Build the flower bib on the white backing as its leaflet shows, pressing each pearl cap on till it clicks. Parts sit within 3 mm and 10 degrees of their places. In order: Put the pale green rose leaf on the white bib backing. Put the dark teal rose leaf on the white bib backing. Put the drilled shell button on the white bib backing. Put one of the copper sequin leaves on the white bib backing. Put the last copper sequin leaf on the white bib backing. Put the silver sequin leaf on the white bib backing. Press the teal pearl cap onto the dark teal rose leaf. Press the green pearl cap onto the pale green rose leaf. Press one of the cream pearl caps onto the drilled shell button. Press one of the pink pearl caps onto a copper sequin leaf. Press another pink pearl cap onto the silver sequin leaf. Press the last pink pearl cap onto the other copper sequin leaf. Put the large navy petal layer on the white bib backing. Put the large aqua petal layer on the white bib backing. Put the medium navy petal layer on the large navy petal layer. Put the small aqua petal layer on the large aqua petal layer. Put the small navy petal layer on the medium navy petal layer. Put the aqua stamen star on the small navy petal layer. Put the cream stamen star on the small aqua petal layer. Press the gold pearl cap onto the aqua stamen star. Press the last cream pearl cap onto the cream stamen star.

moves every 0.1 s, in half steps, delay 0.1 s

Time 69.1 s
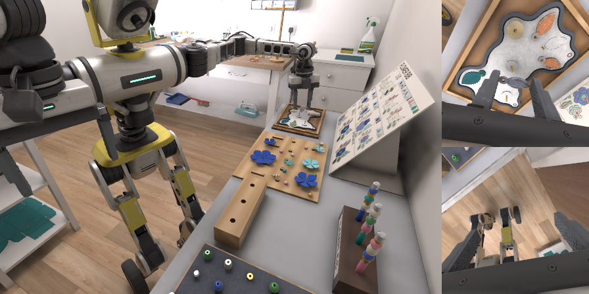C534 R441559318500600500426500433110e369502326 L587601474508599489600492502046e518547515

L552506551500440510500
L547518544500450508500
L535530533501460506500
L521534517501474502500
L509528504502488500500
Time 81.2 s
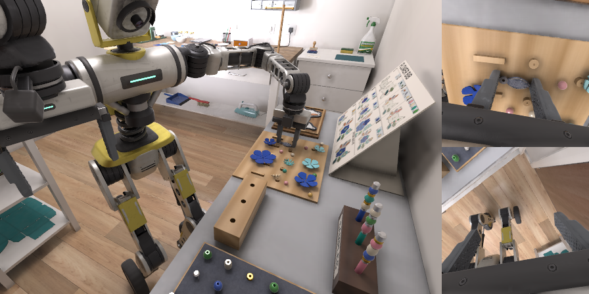C534 R441559318500600500426500433110e369502326 L557613420500600500583500444046e542553490

hold
L500500500500500498510
L500500500500500498505
hold
hold
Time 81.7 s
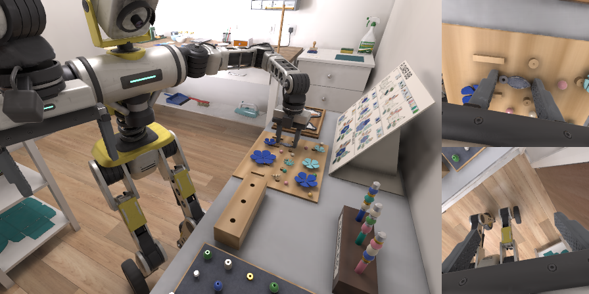C534 R441559318500600500426500433110e369502326 L557613420500600500583500444051e542553490

L500494500500504500500
L500484500500508500500
L500480500500520500500
L500484500500540500500
L500492500500554500500
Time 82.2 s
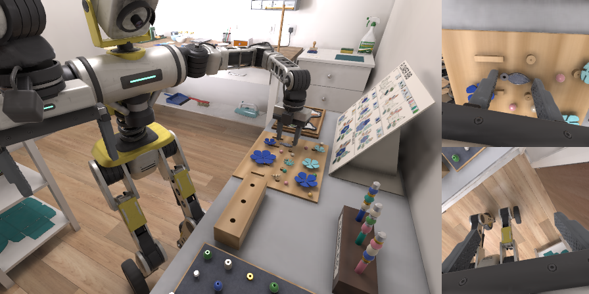C534 R441559318500600500426500433110e369502326 L557610420500600500578500437051e542553490

L500494500500560500500
L500494500502560500500
L500494500500560500500
L500494498500562500478
L500496500500562500500
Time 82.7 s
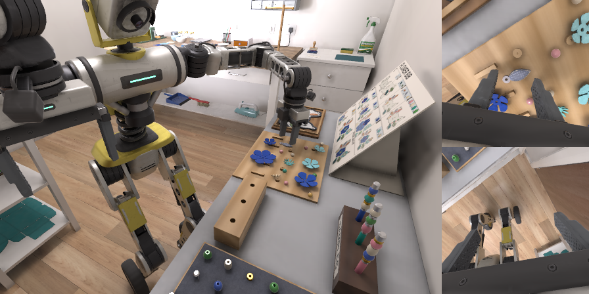C534 R441559318500600500426500433110e369502326 L557608420500600500528500404051e542552490

L500496500500560500500
L500494500500560500500
L500494498500560500500
L500494498500556500500
L500494500500550500500
